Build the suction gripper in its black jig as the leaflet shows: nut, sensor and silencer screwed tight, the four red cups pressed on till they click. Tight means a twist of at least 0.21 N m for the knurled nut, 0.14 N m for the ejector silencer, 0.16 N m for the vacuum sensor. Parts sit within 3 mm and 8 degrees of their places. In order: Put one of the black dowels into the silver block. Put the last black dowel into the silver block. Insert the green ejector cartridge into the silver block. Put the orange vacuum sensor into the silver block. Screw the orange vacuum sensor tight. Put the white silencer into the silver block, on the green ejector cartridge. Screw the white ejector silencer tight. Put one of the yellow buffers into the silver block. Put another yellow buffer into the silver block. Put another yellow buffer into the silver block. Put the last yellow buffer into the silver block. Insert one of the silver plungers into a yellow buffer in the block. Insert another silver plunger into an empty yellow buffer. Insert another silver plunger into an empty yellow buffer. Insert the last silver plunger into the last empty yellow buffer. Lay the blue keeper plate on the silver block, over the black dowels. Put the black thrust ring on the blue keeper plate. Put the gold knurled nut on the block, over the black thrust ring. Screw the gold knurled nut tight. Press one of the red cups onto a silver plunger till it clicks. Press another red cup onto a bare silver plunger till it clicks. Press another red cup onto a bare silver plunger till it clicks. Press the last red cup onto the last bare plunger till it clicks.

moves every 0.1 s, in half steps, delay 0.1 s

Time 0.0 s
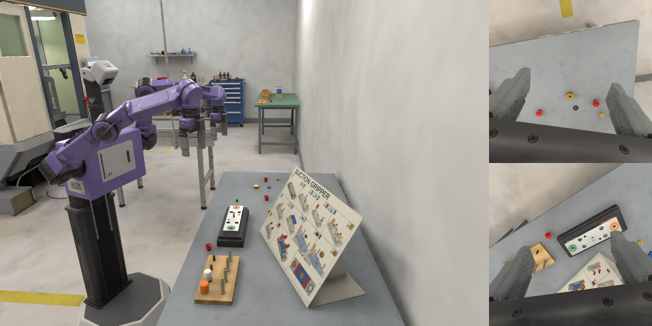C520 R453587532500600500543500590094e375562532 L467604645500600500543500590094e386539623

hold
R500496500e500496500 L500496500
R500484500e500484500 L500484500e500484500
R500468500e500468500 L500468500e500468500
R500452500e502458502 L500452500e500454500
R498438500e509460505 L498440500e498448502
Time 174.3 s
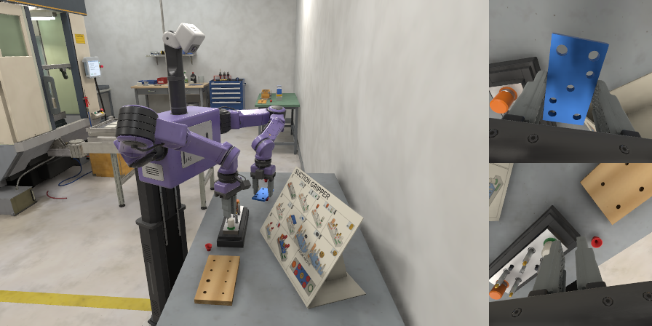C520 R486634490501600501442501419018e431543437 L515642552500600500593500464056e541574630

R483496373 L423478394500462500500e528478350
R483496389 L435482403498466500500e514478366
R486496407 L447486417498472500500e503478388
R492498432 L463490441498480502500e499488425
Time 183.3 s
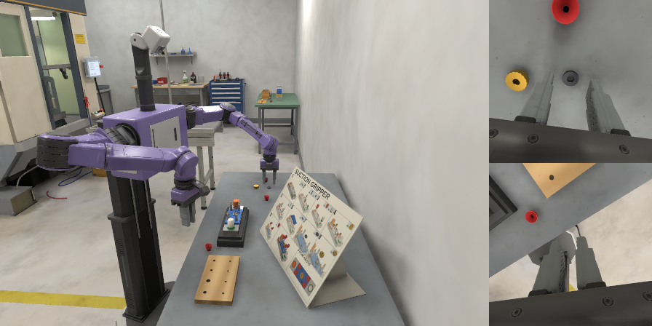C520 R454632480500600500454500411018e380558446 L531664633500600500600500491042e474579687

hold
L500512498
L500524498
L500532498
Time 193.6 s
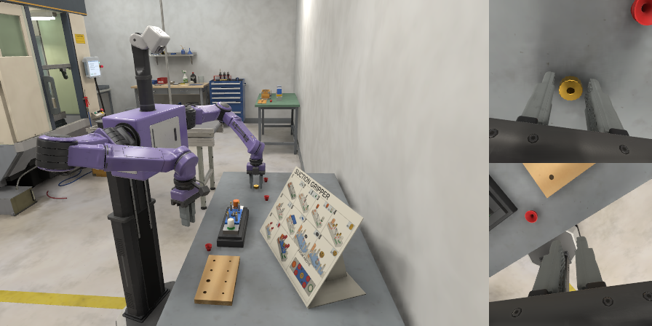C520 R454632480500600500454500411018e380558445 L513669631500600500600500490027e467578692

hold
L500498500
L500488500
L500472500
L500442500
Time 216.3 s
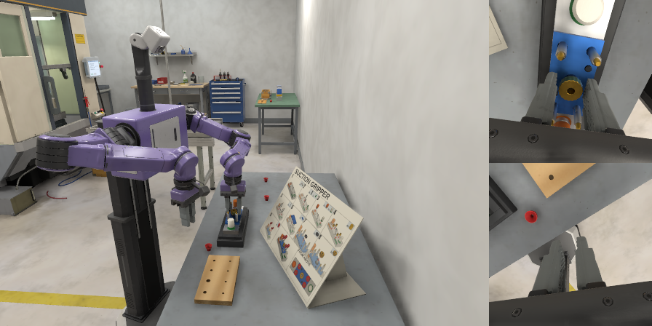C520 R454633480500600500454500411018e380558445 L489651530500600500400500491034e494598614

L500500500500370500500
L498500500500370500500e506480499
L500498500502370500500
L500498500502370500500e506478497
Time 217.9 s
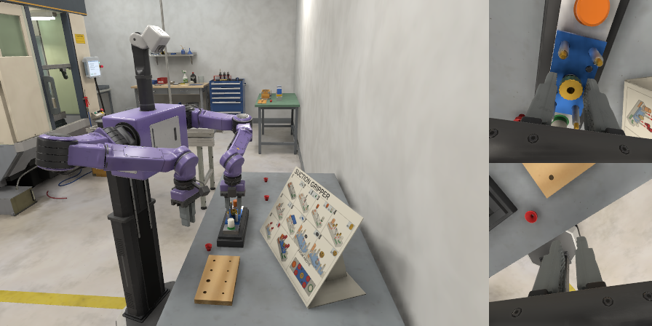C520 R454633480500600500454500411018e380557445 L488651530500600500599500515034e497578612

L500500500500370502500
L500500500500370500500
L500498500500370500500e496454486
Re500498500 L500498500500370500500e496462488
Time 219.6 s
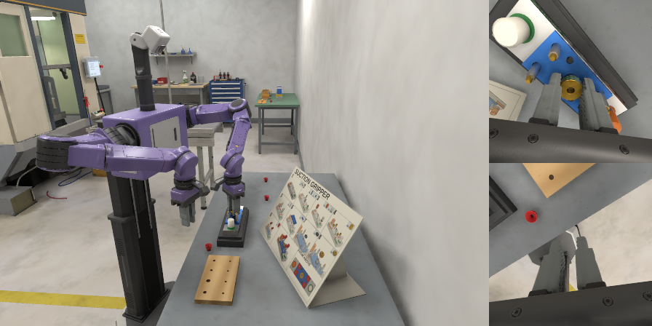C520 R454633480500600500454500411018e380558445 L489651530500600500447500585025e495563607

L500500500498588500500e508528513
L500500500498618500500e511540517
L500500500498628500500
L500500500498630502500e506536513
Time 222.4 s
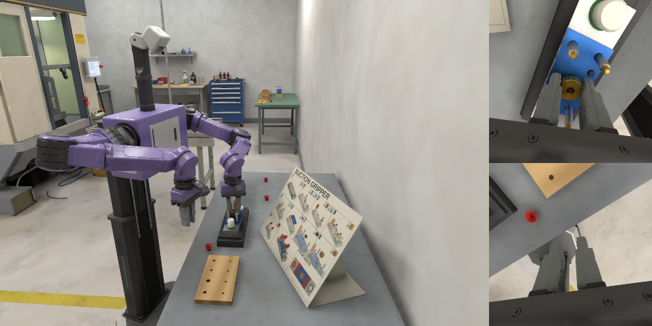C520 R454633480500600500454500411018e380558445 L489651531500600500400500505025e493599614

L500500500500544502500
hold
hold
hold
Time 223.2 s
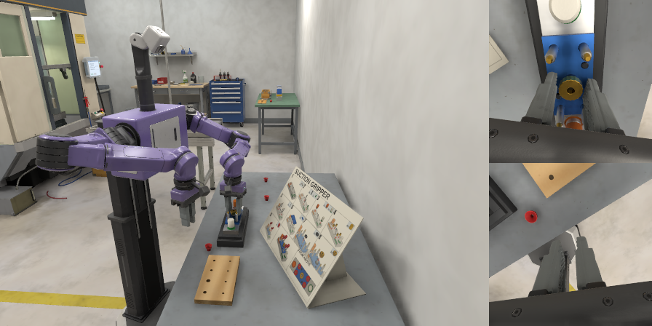C520 R454633480500600500454500411018e380558445 L489651530500600500406500533034e493601614

L498500500500492502500
L498500500500454502500e502494500
L500500500500412500500
L500500500500382500500e508480501
L500500500500372498500
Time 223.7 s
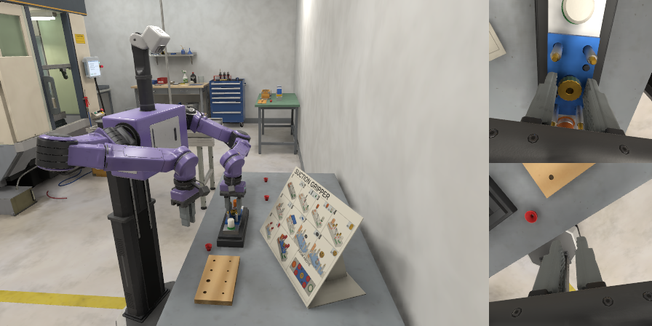C520 R454633480500600500454500411018e380558445 L489651530500600500400500501034e494598614

L500500500500370500500e508480499
L500498500502370500500
L500498502500370500500e506480499
L500498500500370500500
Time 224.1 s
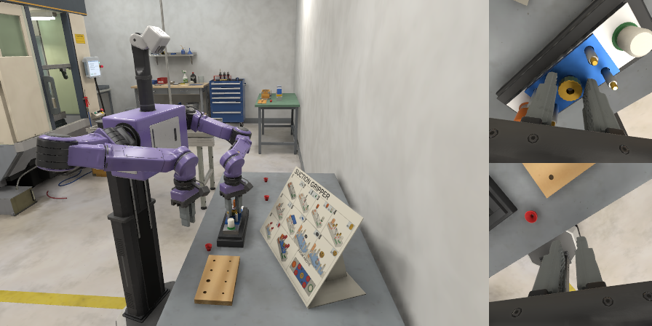C520 R454633480500600500454500411018e380558445 L489651530500600500430500429034e495594614

L500500500500370500500e506478499
L500500500500370500500
L500500500502370500500e506474497
L500498500502370500500e504476497
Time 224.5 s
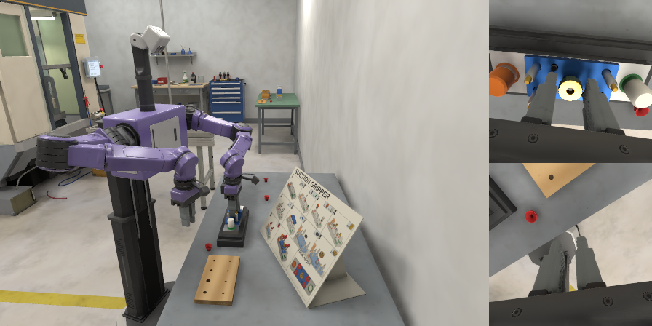C520 R454633480500600500454500411018e380558445 L488651530500600500502500400034e497589614

L500500500500370500500
L500498500500370500500e504472497
L500500502500370500500
L500498500500370500500e503470495
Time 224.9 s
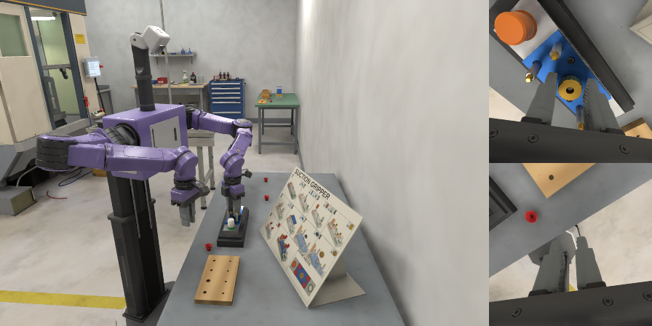C520 R454633480500600500454500411018e380558445 L489651530500600500573500432034e497584613

L500500500500370500500e501474496
L498500500500370500500
L500498500500370500500e501470494
L500500502500370500500
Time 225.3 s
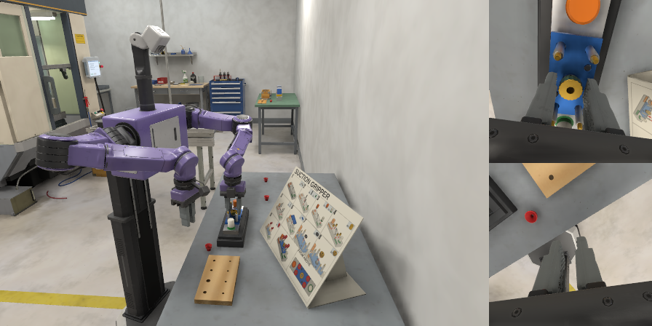C520 R454632480500600500454500411018e380557445 L488651530500600500600500505034e497578612

L500500500500370502500e501468494
L500498500500370502500e499468492
L500500500500370500500
L500498500500370500500e497466490
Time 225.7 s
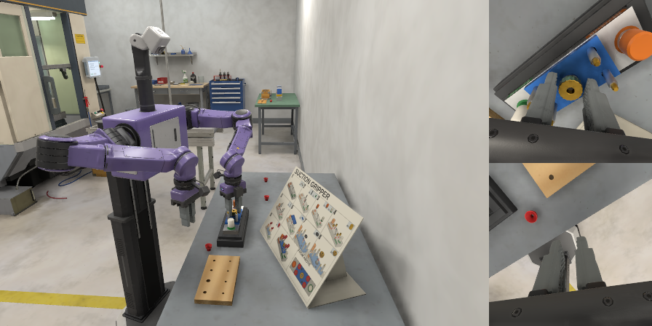C520 R454633480500600500454500411018e380558445 L488651530500600500566500575034e497573611

L500500500500370500500e494466487
L500498500500370500500e495468491
L500498500500370500500
L500498500500378500500e492464485
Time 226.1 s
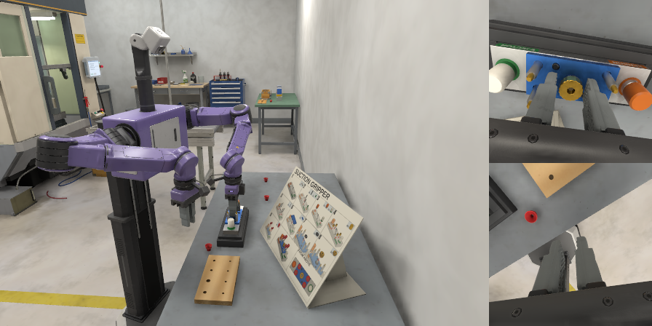C520 R454633480500600500454500411018e380558445 L489651530500600500492500600034e496566609

L500500502500416500500
L500500500500458500500
hold
L500500500500498500481
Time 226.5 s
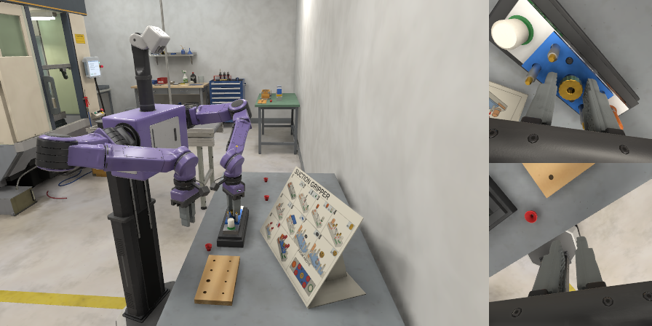C520 R454633480500600500454500411018e380558445 L489651530500600500447500585034e495563607

hold
hold
hold
L500500500500508500500
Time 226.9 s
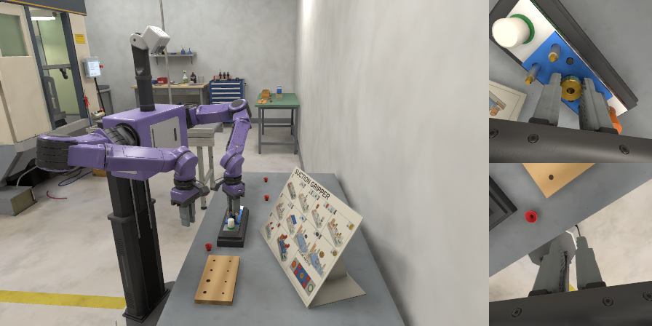C520 R454633480500600500454500411018e380558445 L489651530500600500447500585025e495563607

L500500500500544500500e505518507
L500500500500584500500
L500500500500614500500e508536511
L500500500500624500500
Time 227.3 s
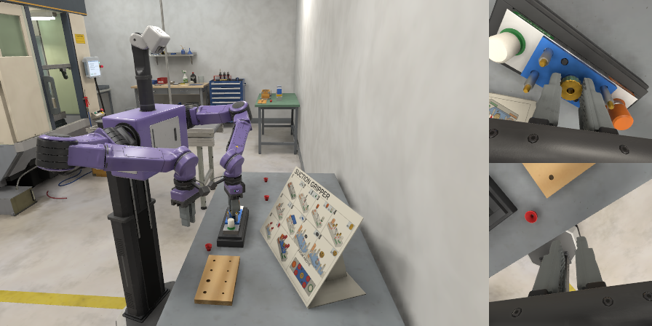C520 R454633480500600500454500411018e380558445 L489651530500600500485500599025e496566608

L500500500500626500500e508542515
Re498498498 L500500500500626502500
L500500500500626502500
L500500500500626502500
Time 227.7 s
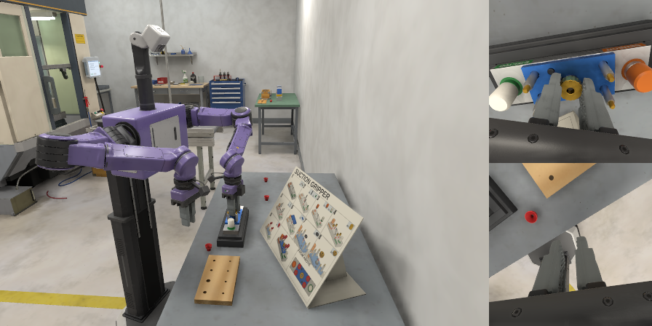C520 R454633480500600500454500411018e380558445 L489651530500600500558500581025e497574611

L500500500500626500500e501530508
L500500500498626500500
L500500500498626500500e501532510
L500500500500626500500e499534506
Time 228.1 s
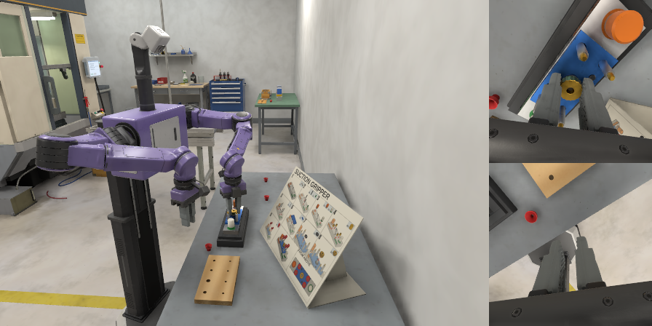C520 R454633480500600500454500411018e380558445 L489651530500600500599500517025e497578612

L500500500500626500500
L500500500500626502500e497534509
L500500500500626502500
L500500500500626502500e497530505
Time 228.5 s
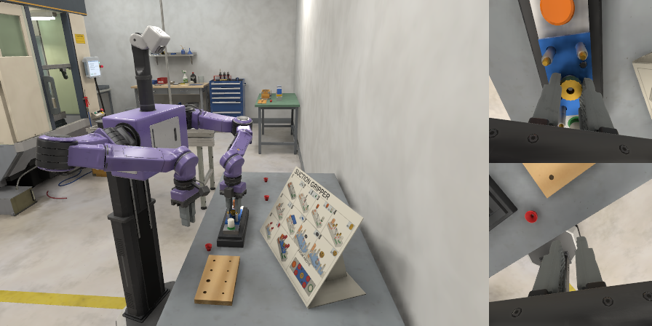C520 R454633480500600500454500411018e380558445 L489651530500600500582500443025e497584613

L500500500500626502500
L500500500500626502500e495532505
L500500500500626502500
L500500500500626502500e494528503
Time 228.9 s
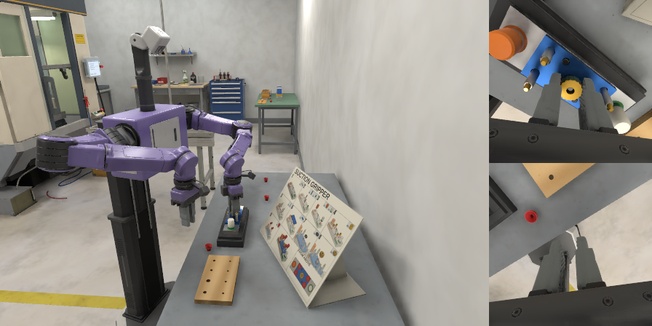C520 R454632480500600500454500411018e380558445 L489651530500600500519500402025e496589614

L500500500500626502500e494526503
L500500500500626500500
L500500500500626500500e492528503
L500500500500626500500
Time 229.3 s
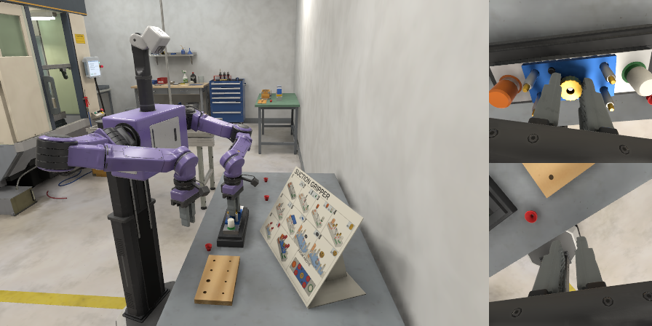C520 R454633480500600500454500411018e380558445 L489651530500600500445500416025e495593614

L500500500500626502500e490530501
L500500500500620502500
L500500500500584500500
L498500502498544500500
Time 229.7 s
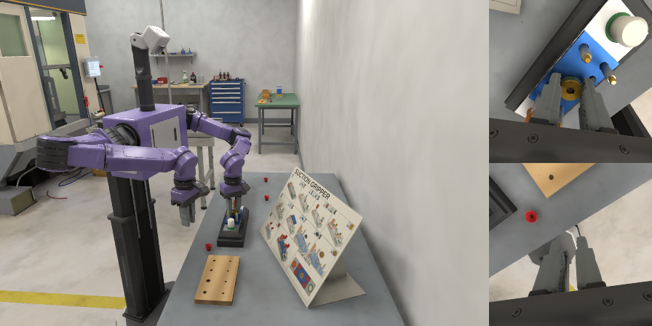C520 R454633480500600500454500411018e380558445 L489651530500600500404500470026e494597614

L498500502
hold
hold
L500500502500534500500e496510499
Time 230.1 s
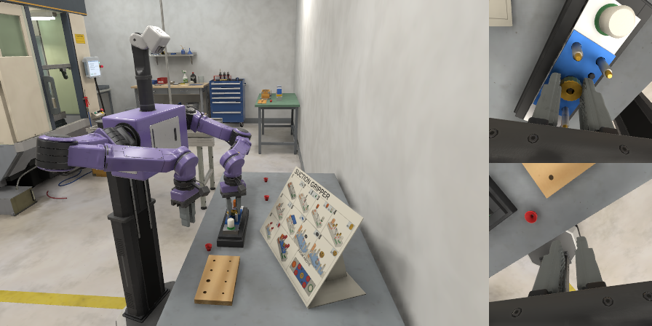C520 R454633480500600500454500411018e380558445 L489651530500600500403500476026e494597614

L500500502500560500500
L500500502500556500500
L500500500500530500500
hold
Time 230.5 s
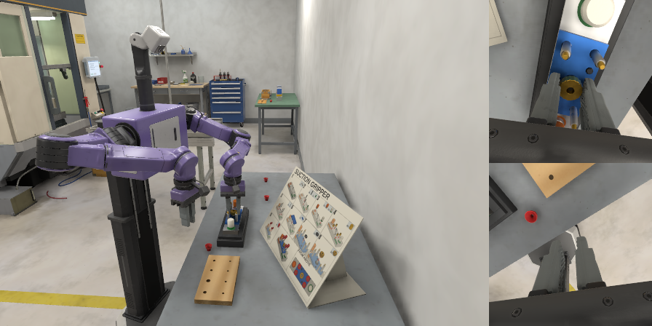C520 R454633480500600500454500411018e380558445 L488651530500600500400500503027e494599614

hold
hold
L500500500500502500510
L500500500500502500508
hold
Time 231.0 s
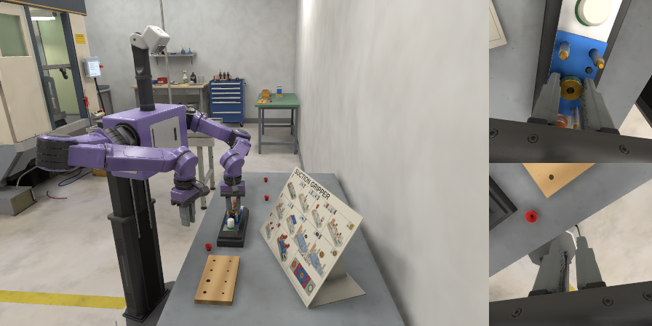C520 R454633480500600500454500411018e380558445 L488651530500600500400500504037e494599614

hold
R503506506500496500528 L500490500
R510518513500488500500 L500468500e504490499
R520536525500476500500 L505442507500496500511
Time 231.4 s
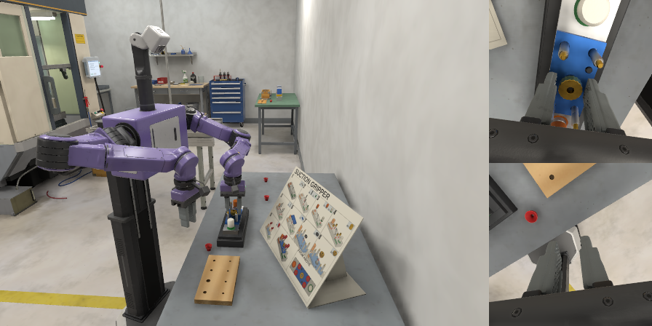C520 R454634481500600500456500410046e381558445 L488649530500600500400500505035e494598614

R530552536500466500500 L511420523500488500500
R535564545500458498500 L524424541500476500500
R540570551500454498500 L534448562500466500500e521460558
R538572553502454498500 L540476575502458502500e515480571
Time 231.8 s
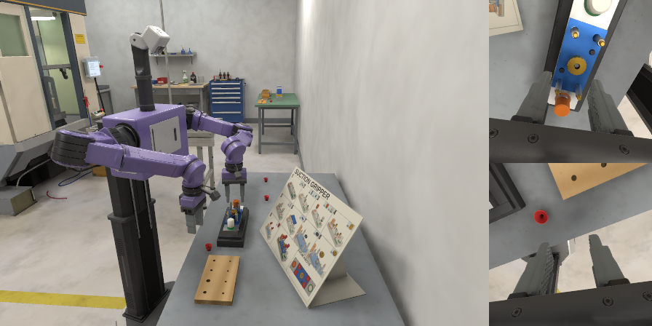C520 R460644487499600499478499402046e395556447 L492637536501600499400501493046e497590620

R538574551502454498500 L542492581502456502500e510488577
R533570542502462498500 L544498580502454502500e506488578
R523562529500472498500 L544500580500454500500e500492581
R513546516 L544500580500454500500
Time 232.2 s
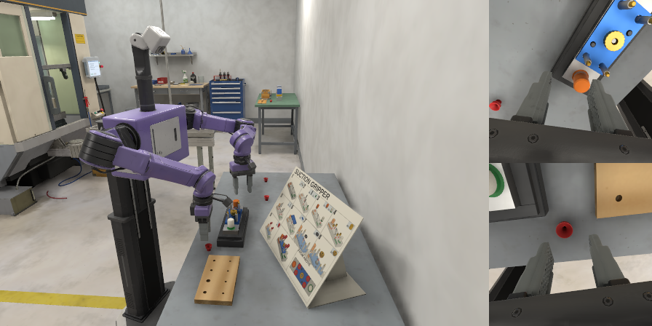C520 R466657495499600500502500400046e409559450 L500636550500600500406500466046e499588634

R505524507500494498500 L542500581500456500500
R500508502 L542500581502456502500
L542500581502456502500e487492573
L544500580502454500500
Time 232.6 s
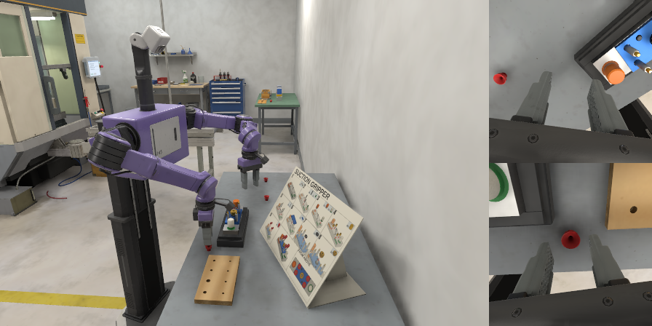C520 R466660496500600500505500400046e411560451 L507636565500600500419500442046e497586648

L544500580500454500500
L544500578500454500500
L542500581500456500500
L542504579502456500500e476490556
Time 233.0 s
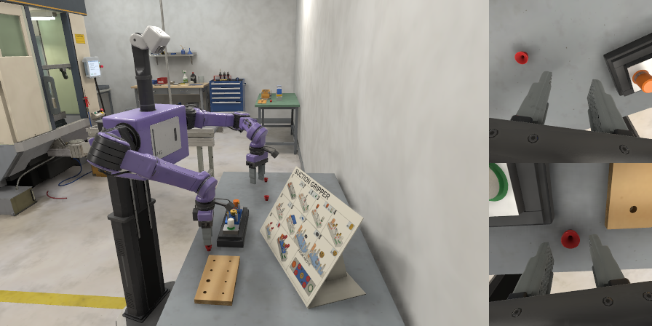C520 R466660496500600500505500400046e411560451 L515636579500600499439499421046e493584660

L542508581502456500500e474498553
L542526577502456500500
L541550573500458500500
L531578558500468500500
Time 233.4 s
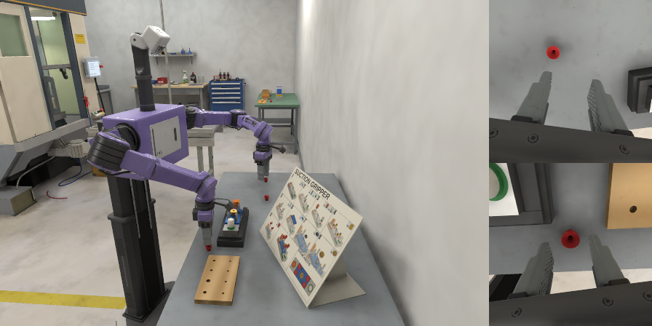C520 R466660496500600500505500400046e411560451 L523640592500600500462500408046e489584669

L518598536500480500500
L506598515e492538499
L501582504
L500554498
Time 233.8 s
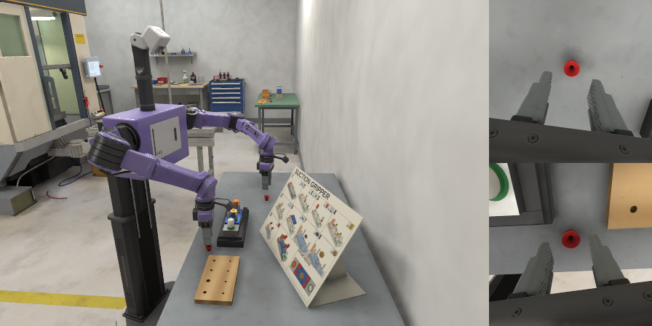C520 R466660496500600500505500400046e411560451 L525656597499600500470500404046e486590671

hold
hold
hold
R500518500
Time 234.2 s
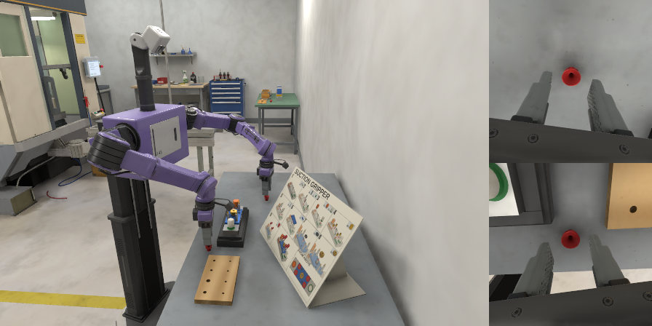C520 R466660496500600500505500400046e411560451 L525660597500600500470500405046e486591670

R502534500 L500500500
R502546500
R500542500
R498530500
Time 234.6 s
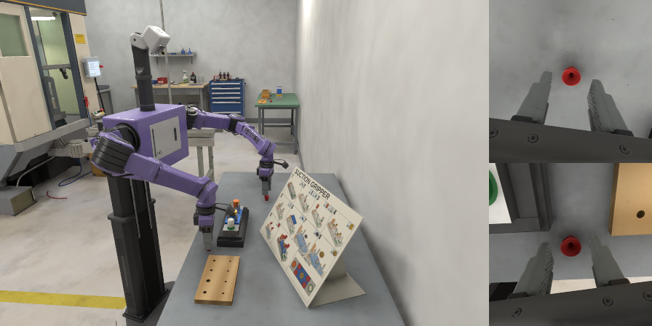C520 R467666496500600500505500400046e414563452 L525660597500600500470500405046e486591670

hold
hold
R500498500502500500472
hold
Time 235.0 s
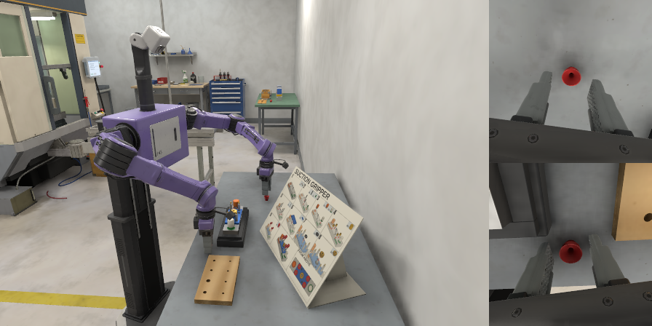C520 R466668496500600500505500400034e415564452 L525660597500600500470500405046e486591670

hold
hold
R500498500
R500488500
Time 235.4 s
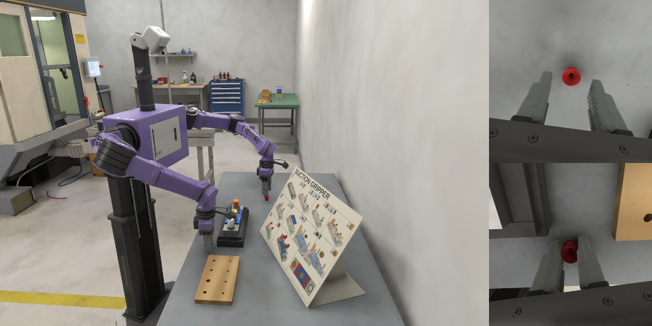C520 R466668496500600501505501400021e414564452 L525660597500600500470500405046e486591670

R500474500e487492496
R502450502498502500496e483480494
R505428507498504500500e481470497
R513410520500510500500
